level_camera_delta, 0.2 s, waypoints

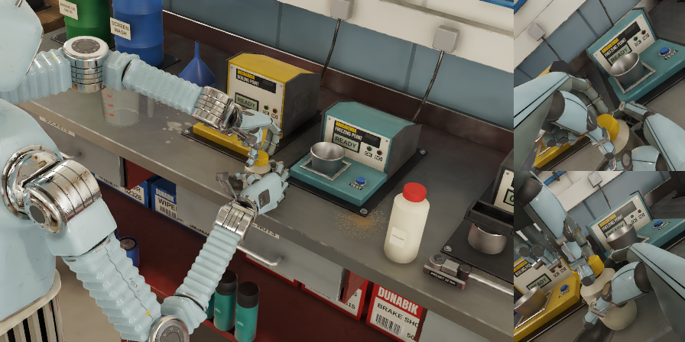R 42 898 1296, -51 29 81, 85 -2 53, 55, tips 17 56 128, 25 127 127, 7 129 128, -11 130 123, -27 125 106. L 55 843 1292, 0 100 -1, -57 -1 -82, 53, tips 16 -54 128, 26 -124 128, 7 -124 127, -9 -63 71, -21 -60 63. Camera 950, 3 57 82, 100 -6 0

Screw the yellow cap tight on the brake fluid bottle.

R500501500500500500485t500514499i499486499m500491499r501496500l500498500 L500501499501462501492t501496500i500505500m500505500r500500500l501500499
